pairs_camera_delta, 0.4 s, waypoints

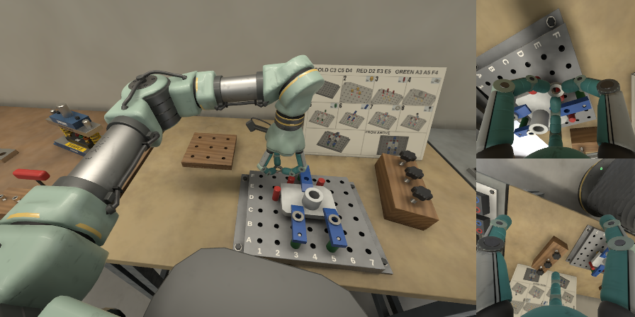R 495 79 228, 0 73 68, -97 -18 19, 142, tips 0 -82 147, 71 41 147, -71 41 147. L 108 33 519, 0 73 68, 1 -68 73, 20, tips 0 19 132, 16 -9 131, -15 -9 131. Base. Head 15 43. Camera 470, 0 -73 -68

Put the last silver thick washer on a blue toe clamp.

L: position x=+76 y=+12 z=-10 rotation rx=-0.1 ry=+2.6 rz=+2.6 grip=-14 thumb thumb_x=+0 thumb_y=-11 thumb_z=-7 index index_x=-16 index_y=+9 index_z=-11 middle middle_x=+15 middle_y=+8 middle_z=-11 | base forward=+0 left=+0 turn_left=+0.1
